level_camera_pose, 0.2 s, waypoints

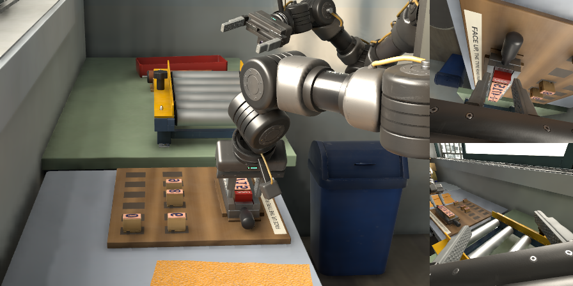R 75 292 1610, -71 13 -70, -70 -30 65, 110. L 61 461 1066, -5 82 57, -100 0 -9, 38. Base. Camera 512, 1 33 94, 100 -2 0
R519573652429513430430470565110 L515615517495582557400500491038 B500500500

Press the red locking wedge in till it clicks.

R519573653 L515616517
